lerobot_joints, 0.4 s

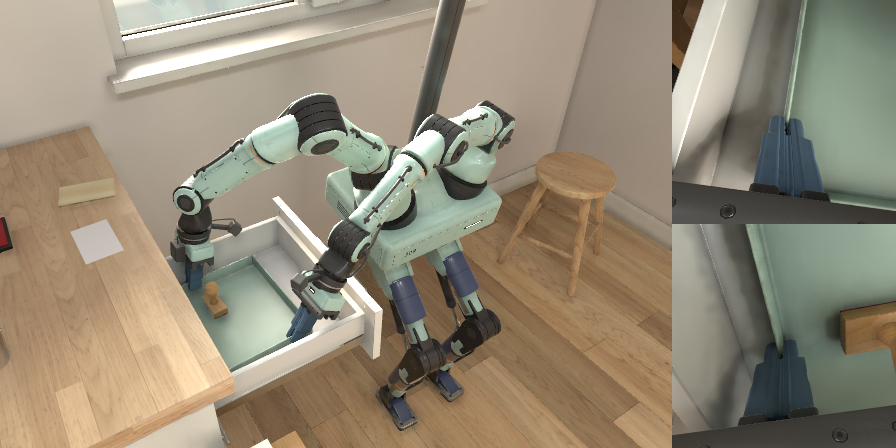R joints 48 20 -61 109 54 44 -51, -113 -626 24, 1 -18 -98, 100 5 0, 3. L joints -72 79 -5 51 0 32 160, 138 -507 26, 3 -57 -82, -100 -5 0, 3. Torso joints 227. Camera 811 -827 914, -66 41 -63, 53 85 -1
{"right_j1.pos": 47.8, "right_j2.pos": 20.4, "right_j3.pos": -60.9, "right_j4.pos": 108.8, "right_j5.pos": 53.6, "right_j6.pos": 44.5, "right_j7.pos": -51.1, "right_grip.pos": 3, "left_j1.pos": -72.0, "left_j2.pos": 78.7, "left_j3.pos": -4.9, "left_j4.pos": 51.0, "left_j5.pos": 0.0, "left_j6.pos": 32.4, "left_j7.pos": 159.6, "left_grip.pos": 3, "t1.pos": 227.4}

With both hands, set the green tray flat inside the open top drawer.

{"right_j1.pos": 48.0, "right_j2.pos": 20.6, "right_j3.pos": -60.8, "right_j4.pos": 108.6, "right_j5.pos": 53.3, "right_j6.pos": 45.0, "right_j7.pos": -50.8, "right_grip.pos": 19, "left_j1.pos": -71.8, "left_j2.pos": 78.9, "left_j3.pos": -4.8, "left_j4.pos": 50.9, "left_j5.pos": 0.0, "left_j6.pos": 32.4, "left_j7.pos": 159.4, "left_grip.pos": 19, "t1.pos": 227.3}
